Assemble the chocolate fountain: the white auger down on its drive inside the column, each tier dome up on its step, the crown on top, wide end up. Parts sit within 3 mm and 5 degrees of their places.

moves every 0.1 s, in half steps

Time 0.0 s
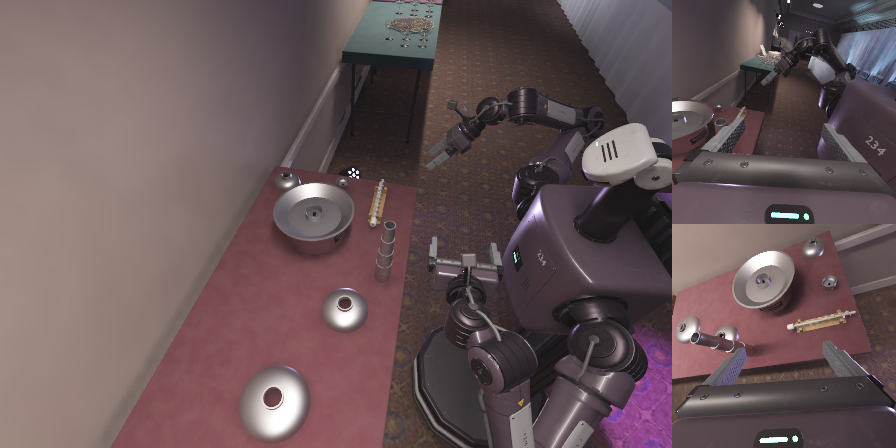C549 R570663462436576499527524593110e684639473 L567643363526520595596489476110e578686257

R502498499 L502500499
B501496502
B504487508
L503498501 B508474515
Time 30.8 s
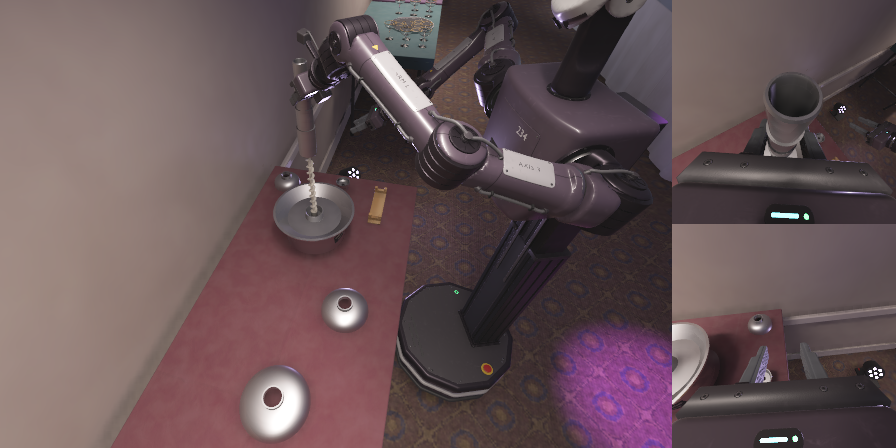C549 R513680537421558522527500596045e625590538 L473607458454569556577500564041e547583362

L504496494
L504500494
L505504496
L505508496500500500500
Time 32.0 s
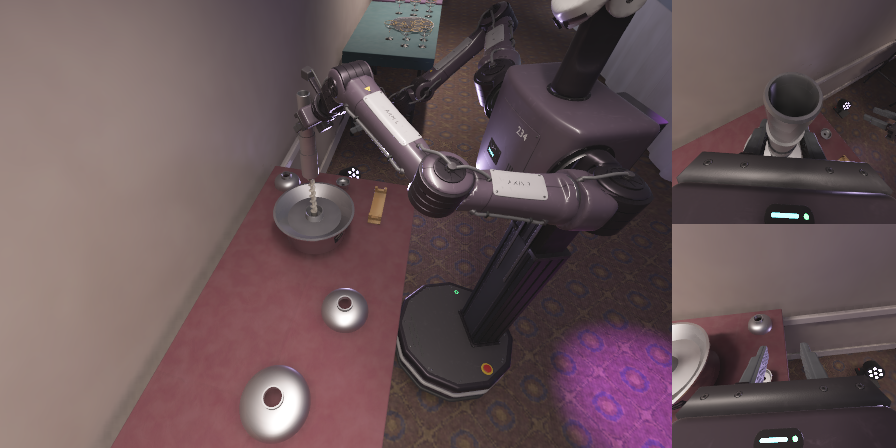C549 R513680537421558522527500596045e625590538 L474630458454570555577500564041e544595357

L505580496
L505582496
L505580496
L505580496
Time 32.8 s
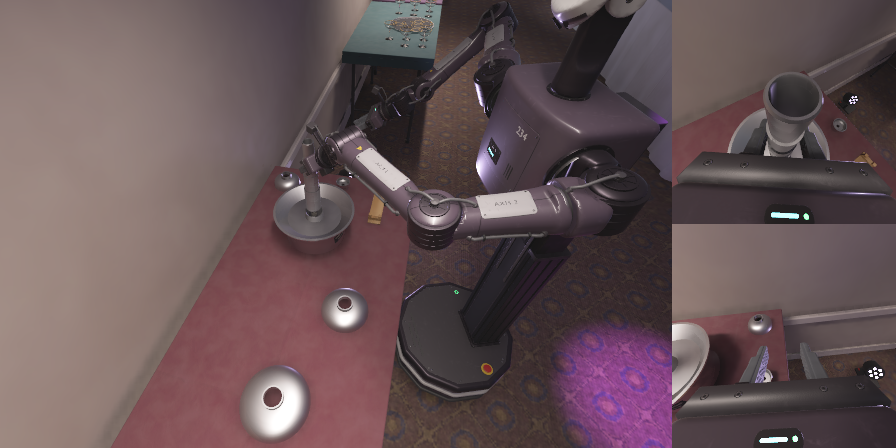C549 R513680537421558522527500596045e625590538 L474665457454570555577500564041e544614354

L505536496
L506524498
L506516498
L505516496
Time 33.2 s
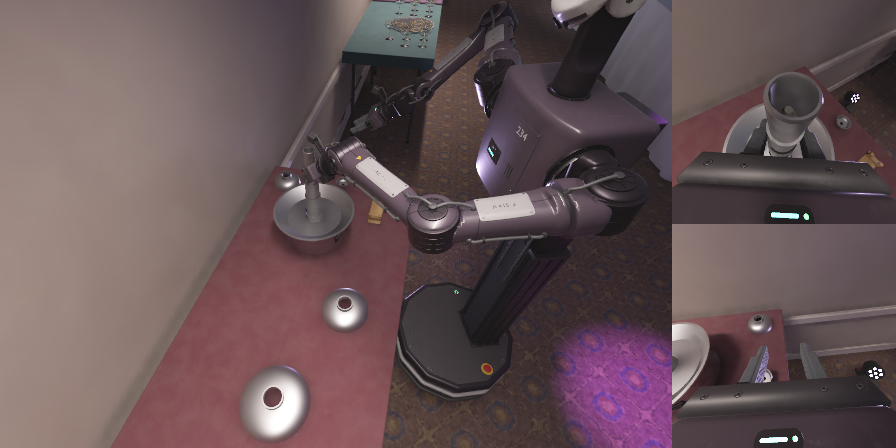C549 R513680537421558522527500596045e625590538 L474673458454570555577500564041e545617354

L503514497
L503512497
L503508497
L503504497
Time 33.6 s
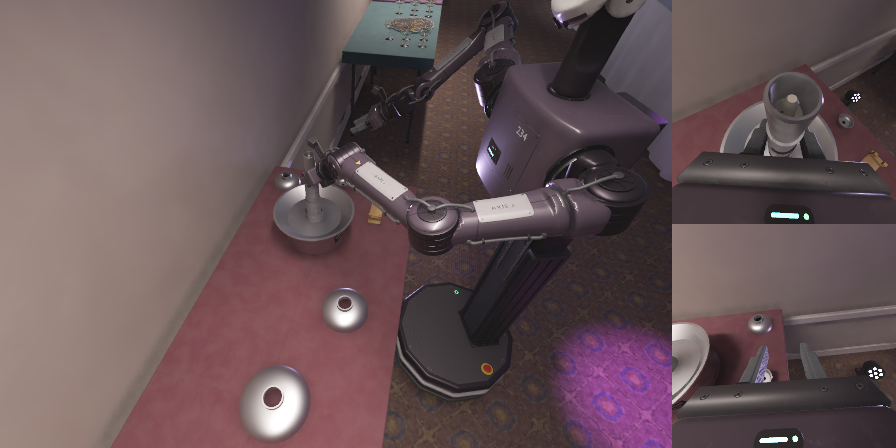C549 R513680537421558522527500596045e625590538 L474676457454570555577500564041e545619354

L505500496
hold
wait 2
L503496497500500500500
hold
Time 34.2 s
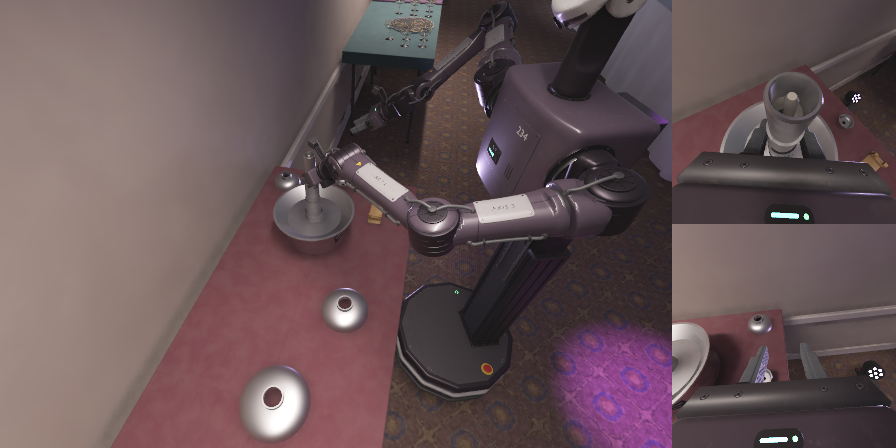C549 R513680537421558522527500596045e625590538 L474676457454569555577500564041e545619354

hold
hold
L504498499500500500516
hold
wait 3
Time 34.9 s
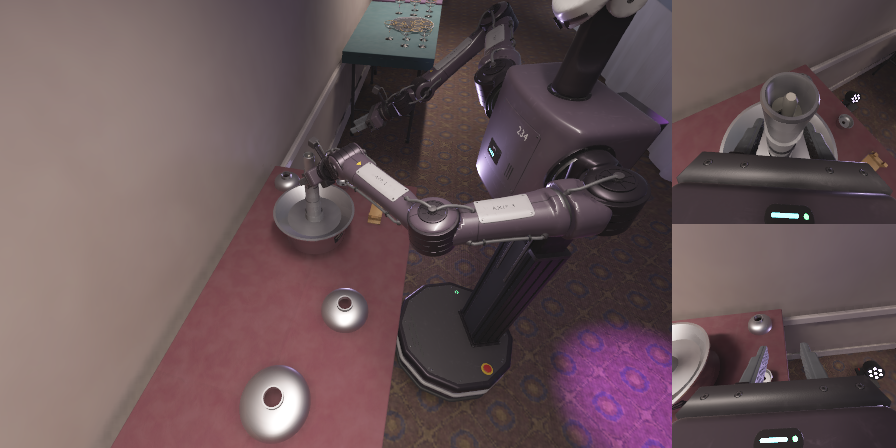C549 R513680537421558522527500596045e625590538 L474676457454569555577500564057e545619354

hold
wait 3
L508496491500500500514
L514494485
L523490474
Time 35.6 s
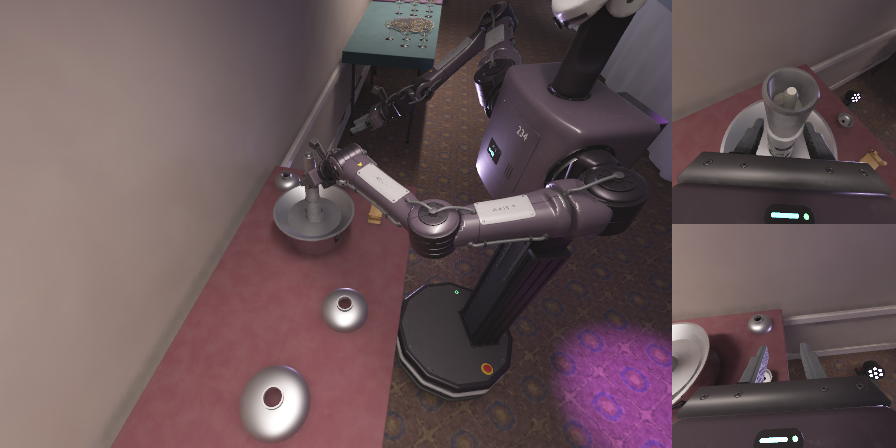C549 R513680537421558522527500596045e625590538 L475676456454570555577500564060e545619352

L529484461500500500526
L531484446500496500500
L528488432500492500500
L522498419500488500500
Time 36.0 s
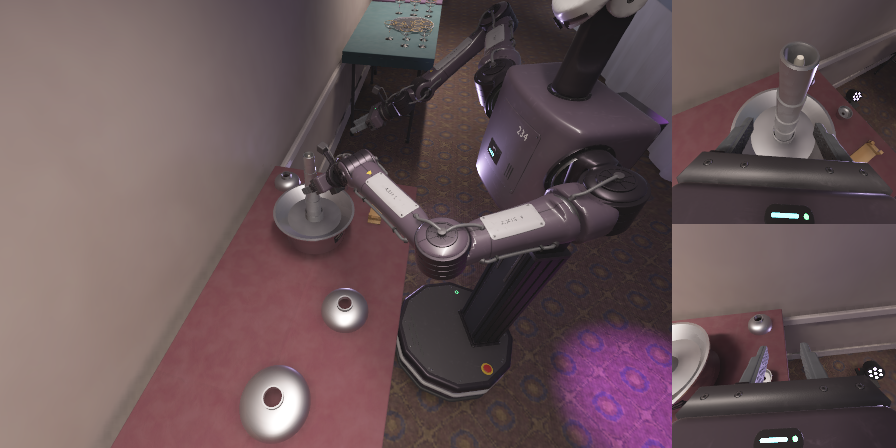C549 R513680537421558522527500596045e625590538 L481673445452570553575501566086e547619339

L513506410501484502500
L503516400501480502500
L497522394501476502500
L495524392501476502500
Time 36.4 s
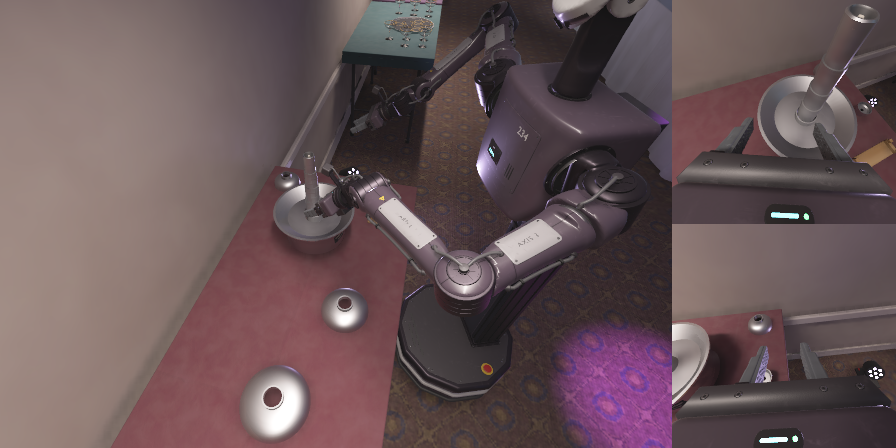C549 R513680537421558522527500596045e625590538 L482676426445569547566501575086e554621322

L493526393501476502500
L489528394501474502500
L486530393501474502500
L486530393501476504500
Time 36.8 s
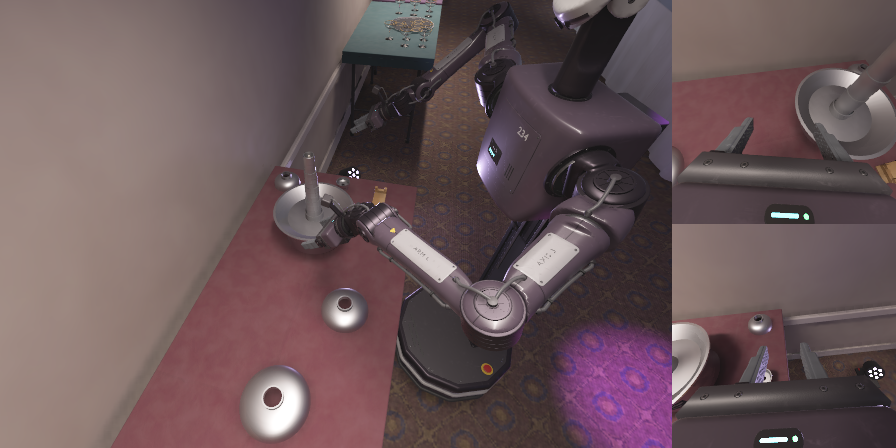C549 R513680537421558522527500596045e625590538 L479683399435568534547501588086e563624309

L484532394501476504500
L483532396501476502500
L481534397501476502500
L479536397501476502500
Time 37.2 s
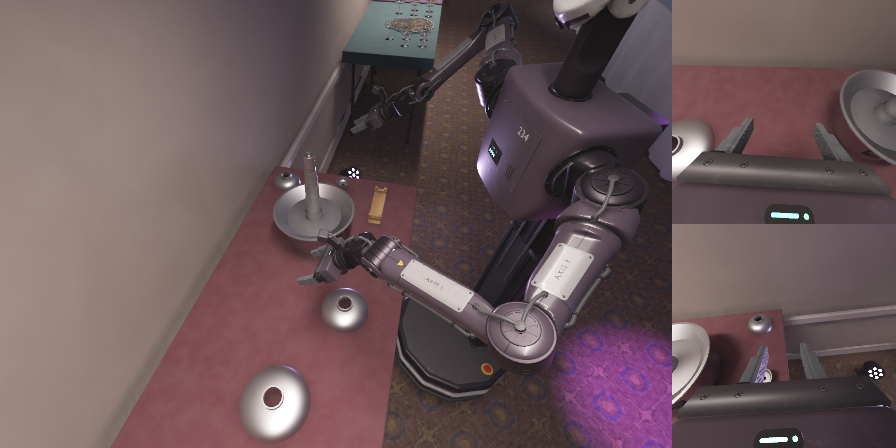C549 R513679537421558522527500596045e625590538 L476689379429566524533501595086e571625301

L479538397501474502500
L479538397501474504500
L479538397501476504500e514504491
L480540399501476502500
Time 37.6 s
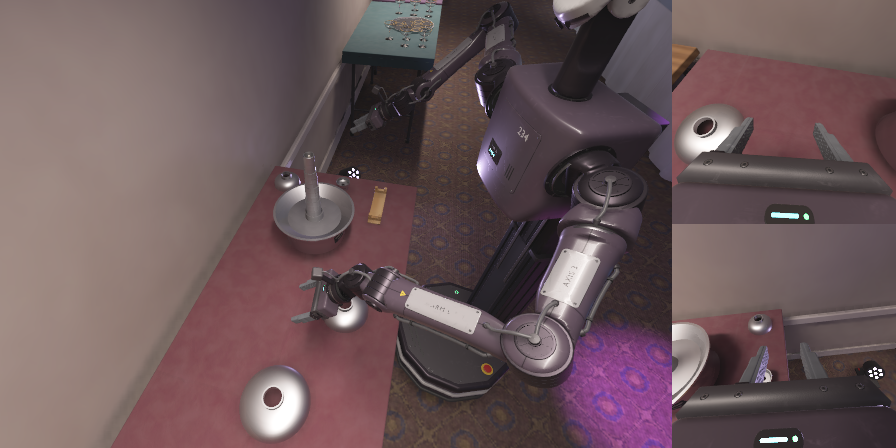C549 R513680537421558522527500596045e625590538 L471698356425565510514501599086e576627298

L478542400501474502500
L477544402501474504500
L477544402501476504500
L479544402499476503500
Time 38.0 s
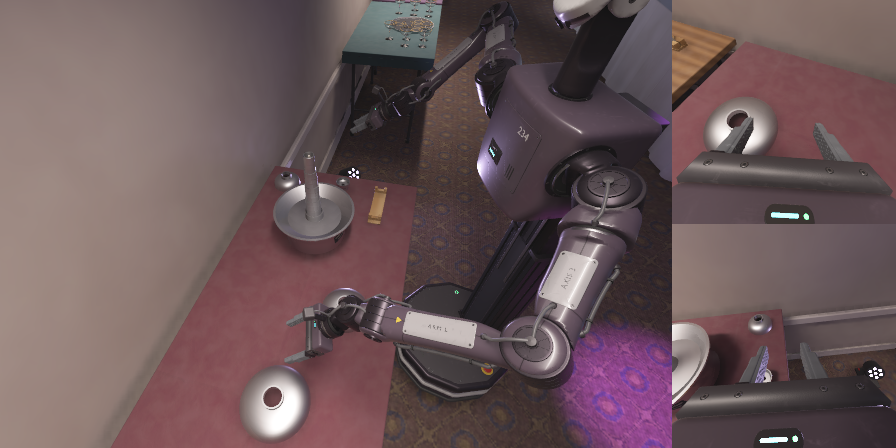C549 R513680537421558522527500596045e625590538 L464709331423563494492500600086e577630298

L480544406499476503500
L481540416501478502500
L483536430501482502500
L490524449501486502500
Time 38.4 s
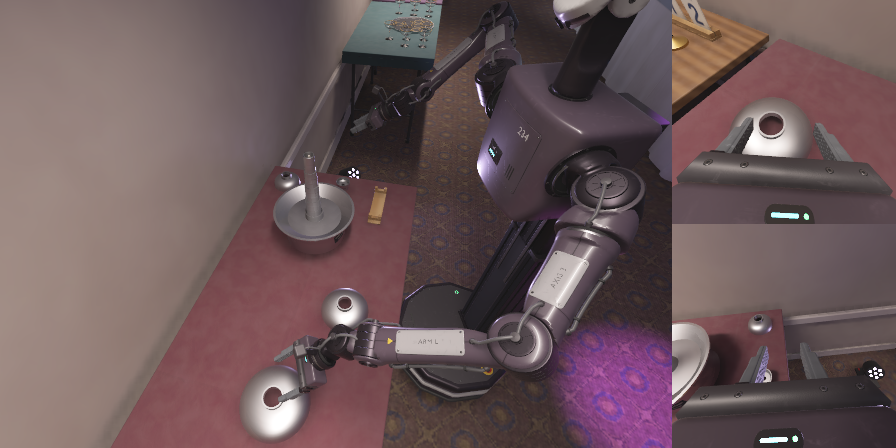C549 R513680537421558522527500596045e625590538 L460718314424562482477500597086e575635303

L496516470501492502500
L499506485
L503500495500498500500
hold
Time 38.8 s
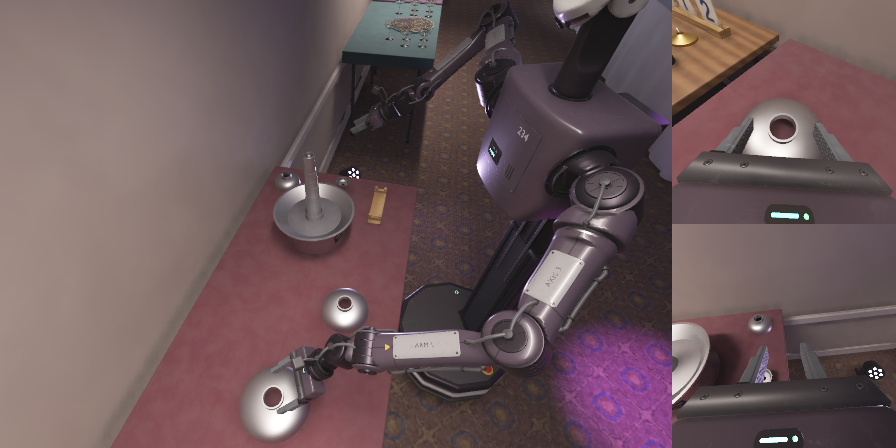C549 R513679537421558522527500596045e625590538 L459721308425562478472500596086e574636304

hold
L497504499500500500488
L494510496
L492518496
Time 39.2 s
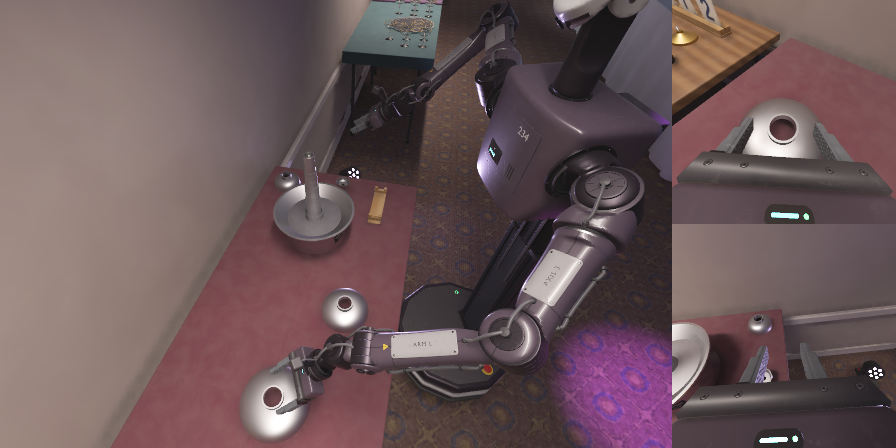C549 R513680537421558522527500596045e625590538 L458722308425562478472500596086e573637306

L489524497
L488528495498500501500
L487528494
L490520495
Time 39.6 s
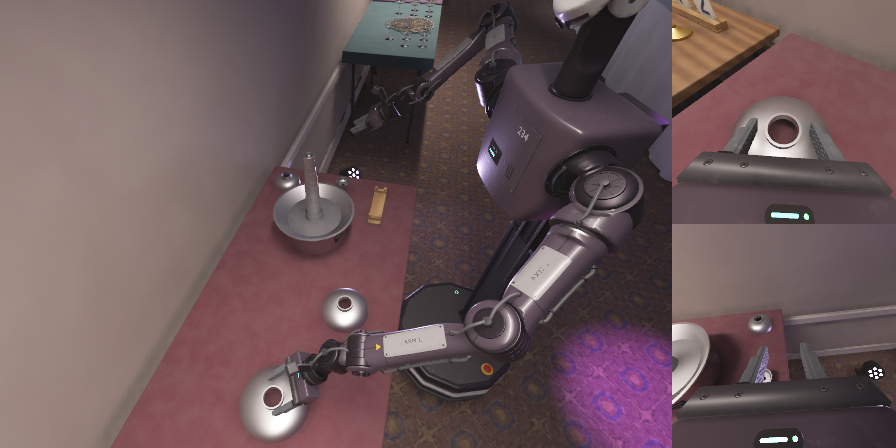C549 R513680537421558522527500596045e625590538 L455728308425562478472500596074e569641313

L495514497
L497508497
L499504498
hold
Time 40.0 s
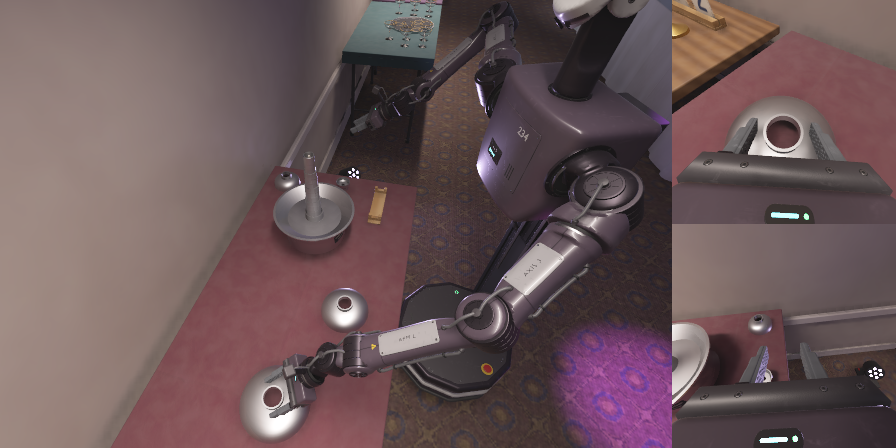C549 R513680537421558522527500596045e625590538 L453731307425562478472500596074e567643317

hold
hold
L504498499501500502460
L502498499501500502460
L502500499500500500460
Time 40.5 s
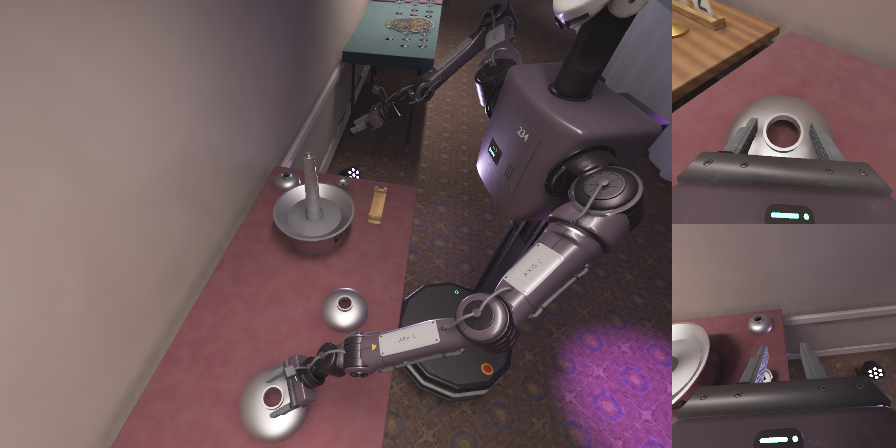C549 R513680537421558522527500596045e625590538 L453731307424561478472500596074e568643317

L502498499
hold
hold
L504498499500500500460
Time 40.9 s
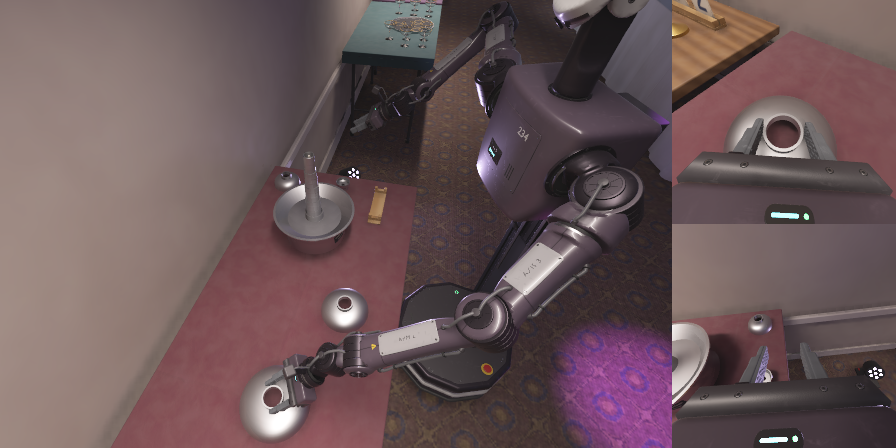C549 R513680537421558522527500596045e625590538 L453731307424561478472500596056e567643317

L504498499500500500490
L504498499500500500490
L502498499500500500490
hold
hold
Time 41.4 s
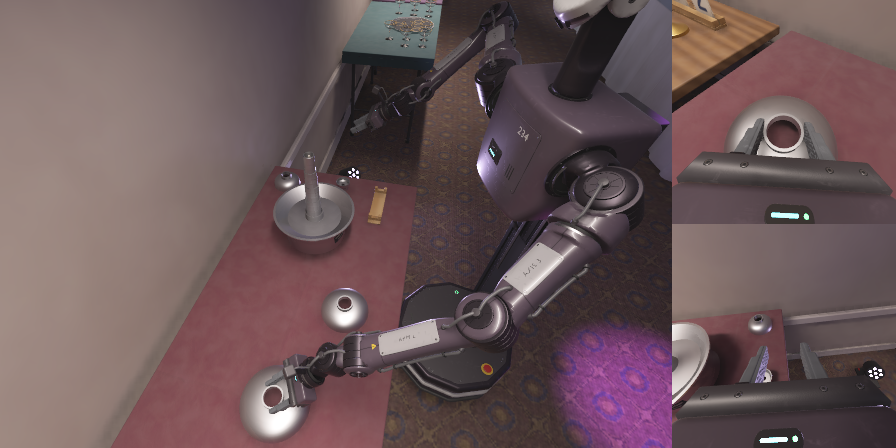C549 R513680537421558522527500596045e625590538 L453731307424561478472500596055e567643317

hold
hold
L504490499
L504478501
L502460508500502500500
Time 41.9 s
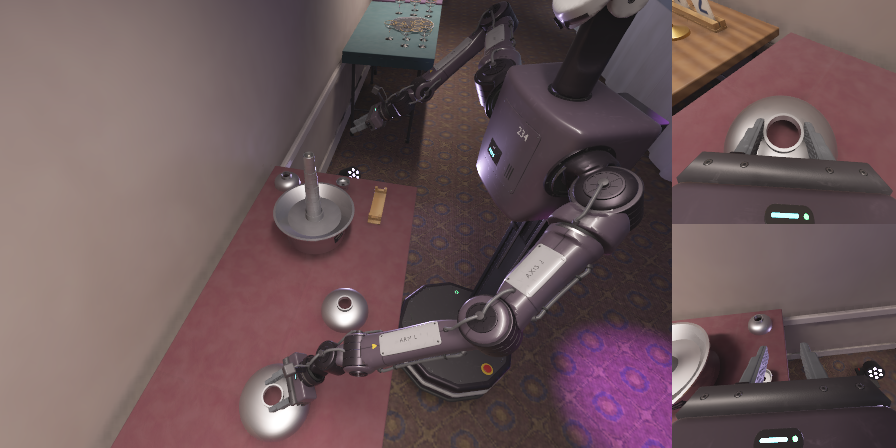C549 R513680537421558522527500596045e625590538 L453729308425562478472501596055e568642315

L506446519500504500500
L507430535501508502500
L510424551501512502500
L511418566500514500500
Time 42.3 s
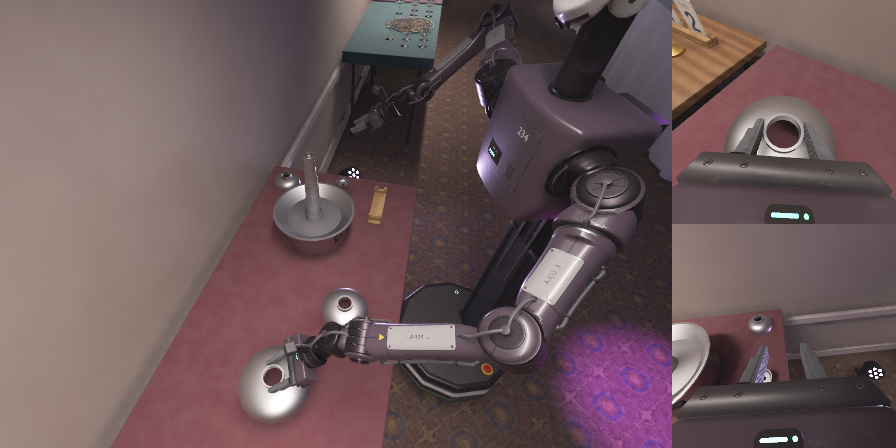C549 R513679537421558522527500596045e625590538 L455714317423561483479500598055e572635305

L511418574500514500500e504460473
L511420579500516500500
L511420579500516500500
L511420580503516501500
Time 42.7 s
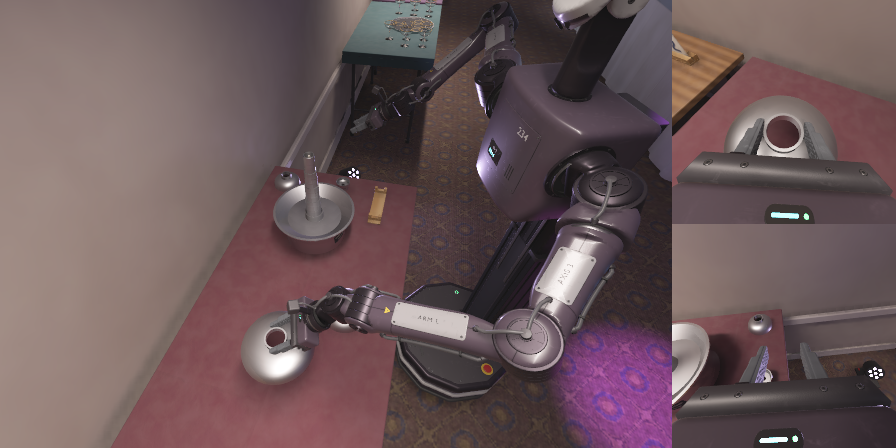C549 R513680537421558522527500596045e625590538 L457696335422562492491501600055e573627300

L513422580503516501500
L513422580500516500500
L511422580500516500500
L513426584500516500500
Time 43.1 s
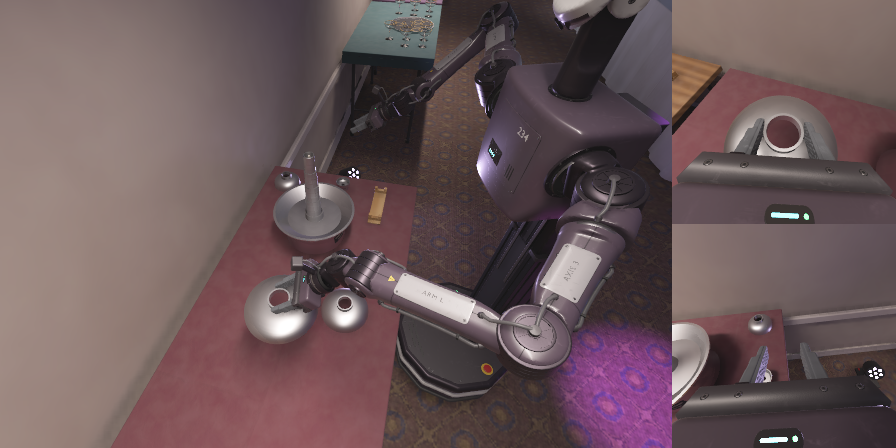C549 R513680537421558522527500596045e625590538 L459679353421562502503500600055e572622299

L513426584500516500500
L513426584500516500500
L515428584500516500500
L516430587501516502500
